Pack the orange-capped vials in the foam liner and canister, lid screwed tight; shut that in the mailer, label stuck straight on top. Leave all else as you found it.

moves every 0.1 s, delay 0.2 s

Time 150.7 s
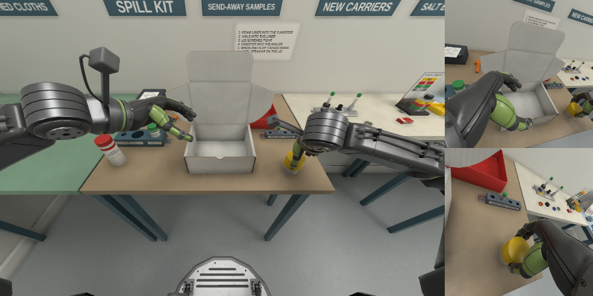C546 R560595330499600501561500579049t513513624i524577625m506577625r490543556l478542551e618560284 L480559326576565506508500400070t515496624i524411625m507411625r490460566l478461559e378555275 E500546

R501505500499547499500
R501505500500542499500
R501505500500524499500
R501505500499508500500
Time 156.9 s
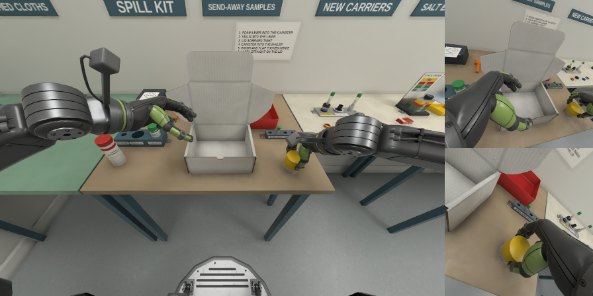C546 R560596330500600500510500599049t515515624i524579625m506580625r490543556l478542551e627543268 L481559326576565506508500400070t515496624i524411625m507411625r490460566l478461560e378556275 E500546

R500507499499547500500
R500507499499546499500
R500507498499545499500
R500506497499546499500
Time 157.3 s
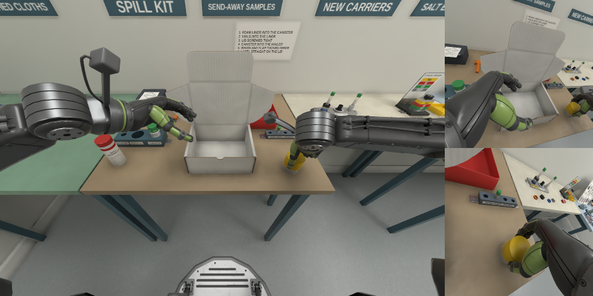C546 R560596330499600501572500569049t514515624i524579625m506580625r490543556l478542551e616541286 L481559326576565506508500400070t515496624i524411625m507411625r490460566l478461559e378555275 E500546

R500506497499544500500
R500506498500528499500
R500506498500511499500
hold
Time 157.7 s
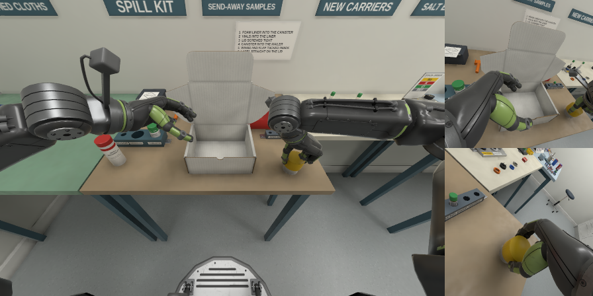C546 R560596330500600501599500512049t514516624i524579625m506580625r490543556l478542551e604540297 L481559326576565506508500400070t515496624i524411625m507411625r490460566l478461559e378555275 E500546

hold
R501499500500500500500t505534491i498482497m500482496
R500498499499500500500t502517497i499491499m500491498
R500499498t499500500i500501500m500501500e498493500
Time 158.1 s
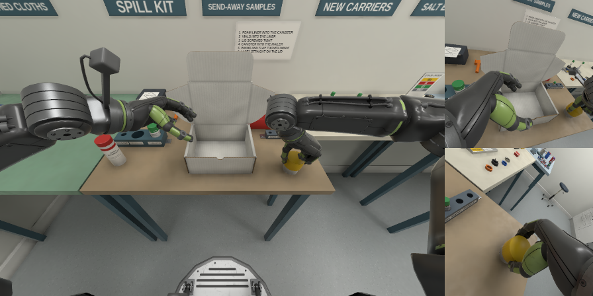C546 R560596330500600501600500508049t514516624i524579625m506580625r490543556l478542551e602539298 L481559326576565506508500400070t515496624i524411625m507411625r490460566l478461560e378555275 E500546

Rt499498500i500502500m500502500e498494500
R500498498500496500500t499496500i500504500m500504500e500493498
R500498499500478500500t500488500i500511500m500511500r500498502l500499502e506482490
R501499499500460500500m500511500r500499504l500499503e516482481
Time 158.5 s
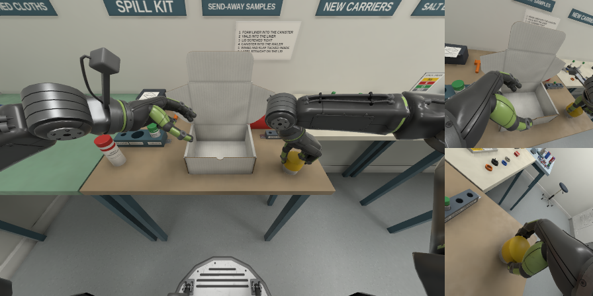C546 R560596329500600500600500509054t514513624i524582626m506582625r490543556l478542551e602537297 L481559326576565506508500400070t515496624i524411625m507411625r490460566l478461559e378555274 E500546

R501499499500452500500t501494500i500504500m500504500r500498507l501498506
R501499499500451500500t501500500l500499504
R502499499500450500500r500500504l500500502e535508463
R502499499499450500500t500501500m501499500r500500502l500500502
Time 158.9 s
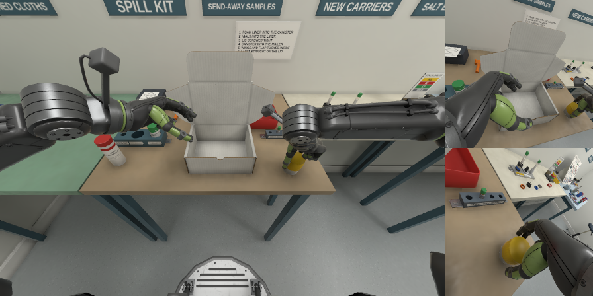C546 R560596329500600500577500563073t515503624i524591626m506591625r490541561l478540555e609531290 L481559326576564506508500400070t515496624i524411625m507411625r490460566l478461560e378555275 E500546

R501499499500450500500r500500502
R501499500500451500500e528517457
R501500499500454500500r500499501l501500501
R501499500500457500500r500499501l501500501
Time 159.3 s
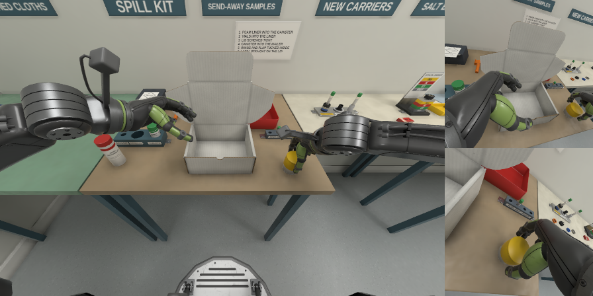C546 R560596329501600499512501599071t515504624i524590626m507590625r490541564l478540558e624537273 L480559326576565506508500400070t515496624i524411625m507411625r490460566l478461559e378555275 E500546

R501499500500459501500
R500499500500461501500r500500501l500499501
R500499500500462500500
R500500500500461500500
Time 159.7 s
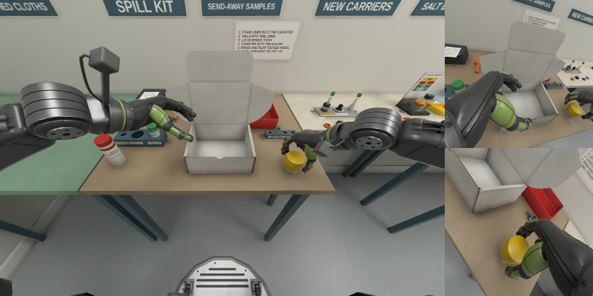C546 R560596329501600500456501590071t515504624i524590626m507590625r490540566l479540559e630543260 L480559326576565506508500400070t515496624i524411625m507411625r490460566l478461559e377555275 E500546

R500500500500461500500
R499499500500459500500
R499499499500454500500
R499499499500460500500
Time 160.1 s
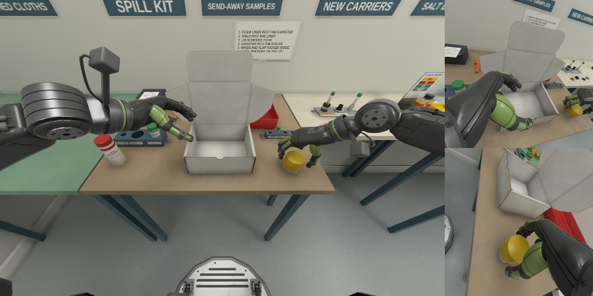C546 R560596329501600500410501544071t515504624i524590626m507590625r490540566l478539559e630544262 L480559326576565506508500400070t515496624i524411625m507411625r490460566l478461559e377555275 E500546

R499499499500480500500
R499499499500495500500
hold
R500499499500500500500t500505500i500496500m500495500
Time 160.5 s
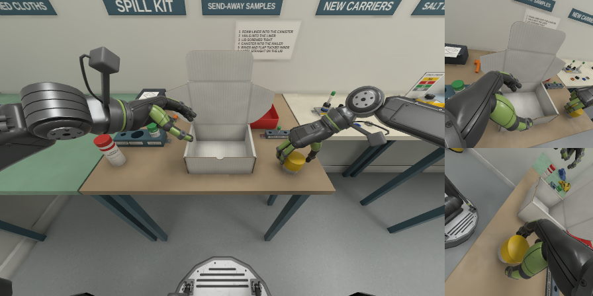C546 R560596329500600500400500501071t515504624i524590626m507590625r490540566l478539559e626545271 L480559326576565506508500400070t515496624i524411625m507411625r490460566l478461559e378555274 E500546

hold
Rt500505500i500496500m500495500
Rt500504500i500496500m500495500
Rt500504500i500496500m500495500
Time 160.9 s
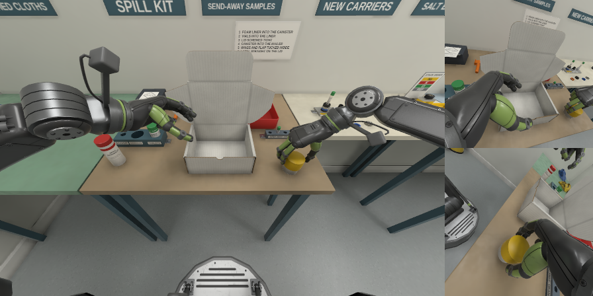C546 R560596329500600500400500500063t515508624i524586626m507585625r490540566l478539559e626545272 L480559326576565506508500400070t515496624i524411625m507411625r490460566l478461559e378555275 E500546

Rt500504500i500496500m500495500
Rt500504500i500495500m500495500
Rt500499500m499500500
Rt499500500i500500499m500499500
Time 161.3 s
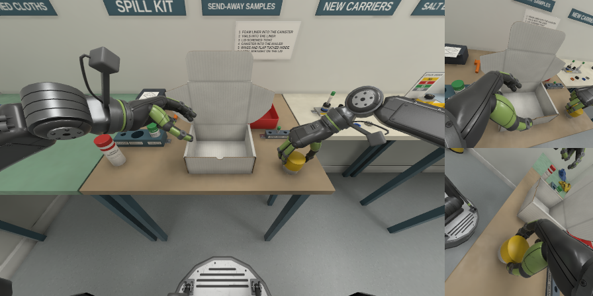C546 R560596329500600500400500500054t515512624i524582626m507580625r490540566l478539559e626545272 L480559326576565506508500400070t515496624i524411625m507411625r490460566l478461560e378555275 E500546

Rt500513499i500495500m500494499r500500499l501501499
Rt502527496i499489499m500487497r500500497l501501498
Rt503537491i498483498m499482495l501500497
Ri498483497r500500497l500500497
Rt503536490i498480496m500480494r500500497
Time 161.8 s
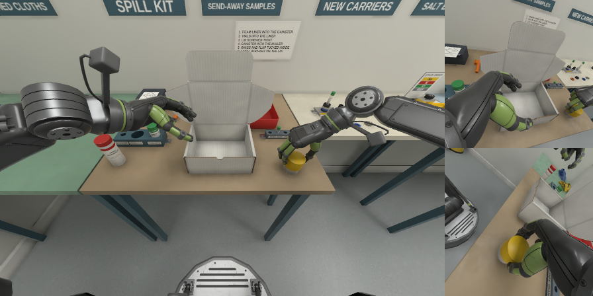C546 R560596329500600500400500500051t515514624i524580626m506579625r490540565l479539558e626545272 L480559326576565506508500400070t515496624i524411625m507411625r490460566l478461559e378555275 E500546

Rr500500497l500500498
Rr500500497l501501498
hold
R500501499r500501497l500501498
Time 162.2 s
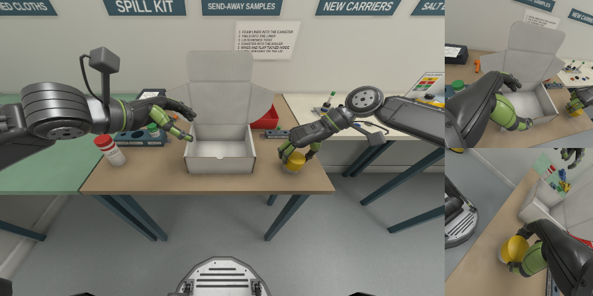C546 R560596329500600500400500500049t515515625i524579626m506578625r490540562l479539556e626545271 L480559326576565506508500400070t515496624i524411625m507411625r490460566l478461559e378555275 E500546

R500506499
R500509499500509500500
R501509499500527499500t503537490m500482495r500501498l500501498
R502507499500540499500
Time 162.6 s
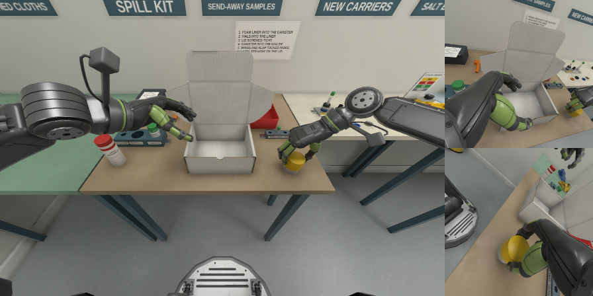C546 R560596330500600500400500502049t515514624i524578625m506577625r490541558l479541553e626545272 L480559326576565506508500400070t515496624i524411625m507411625r490460566l478461559e378555275 E500546

R502507499499545500500
R501506499499546500500t504537490i498482497r499501499
R501506499500546500500
R500507499500546500500
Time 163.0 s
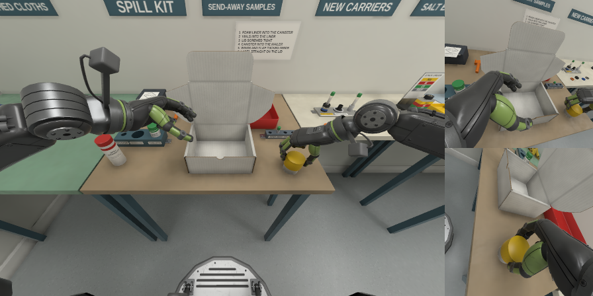C546 R560596330501600500418501558049t514514624i524578625m506577625r490542556l478542551e630545263 L481559326576565506508500400070t515496624i524411625m507411625r490460566l478461560e378555275 E500546

R500507499500546500500
R500506499500546500500
R499506499500546500500t506537490m499482495r500501500
R499506499500546500500
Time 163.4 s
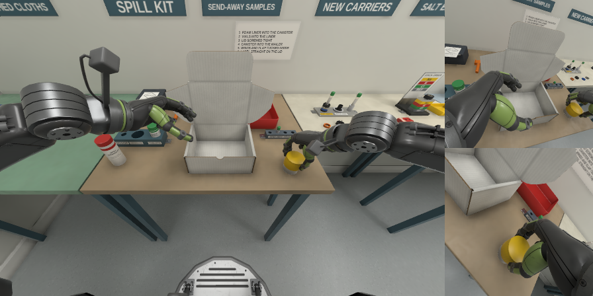C546 R560597330501600500474500597049t514514624i524578625m507577625r490542556l478542551e630545262 L480559326576565506508500400070t515496624i524411625m507411625r490460566l478461560e378555275 E500546

R499506500500546500500
R498506500500546500500
R498506500500546500500t507538490
R499506499500546500500
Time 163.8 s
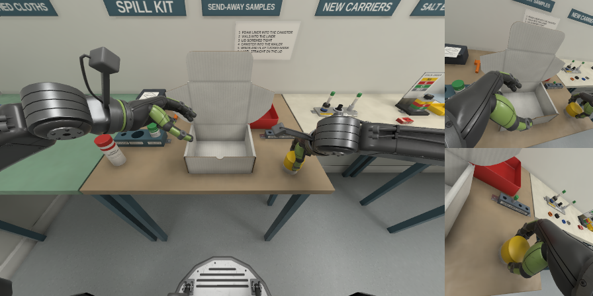C546 R560597330500600500542500591049t513514624i524578625m506577625r490543556l478542551e622541277 L480559326576565506508500400070t515496624i524411625m507411625r490460566l478461560e378555275 E500546

R499506499500546500500
R499506499499546499500
R499506500499545499500
R499506500500531500500
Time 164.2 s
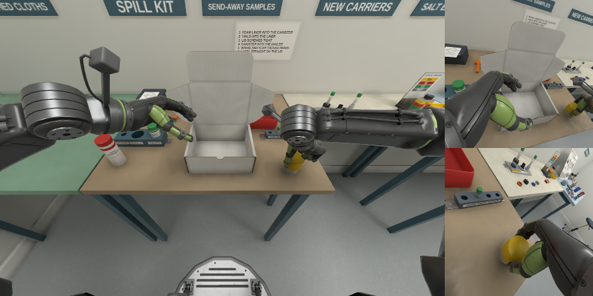C546 R560597330500600501590500543049t514514624i524578625m506577625r490543556l478542551e610541292 L481559326576565506508500400070t515496624i524411625m507411625r490460566l478461560e378555275 E500546

R500505500500512500500
hold
hold
R501500500500500500500t506536490m500483495
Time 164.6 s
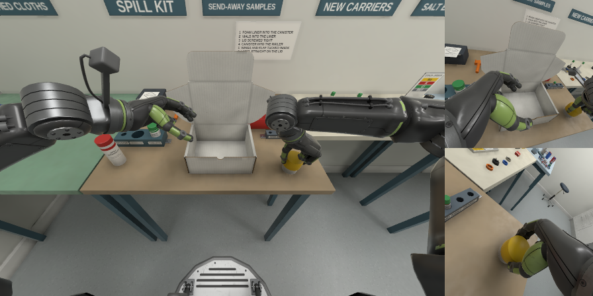C546 R560597330500600501600500508049t515514624i524578625m506577625r490543556l478542551e603539298 L481559326576564506508500400070t515496624i524411625m507411625r490460566l478461559e378555275 E500546

R501499500t503518497i499491499m500492498
R501499499t499500500i500501500m500501500e497492500
R500498498499501499500t498498500i500502500m500502500e497490500
R500498498500497499500t498496500i500504500m500504500e499493499
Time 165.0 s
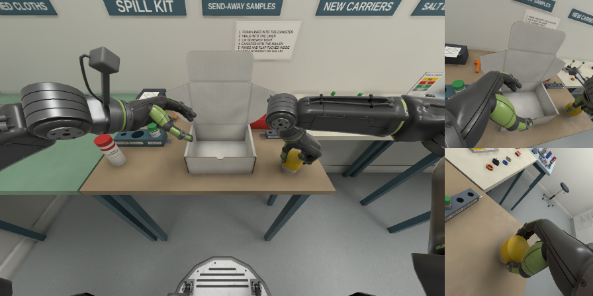C546 R560596329500600500600500508050t517513624i524579625m506577625r490543556l478542551e603539297 L481559326576565506508500400070t515496624i524411625m507411625r490460566l478461560e378555275 E500546

R500499499500479500500t499489500i500511500m500511500r500499502l500499502e507483490
R501499500500460500500m500512500r500497504l500499503e517482481
R501498499500452500500t500495500i500505500m501507500r500498506l501497504
R501499499500450500500t500501500m501501500r500499503l501499505
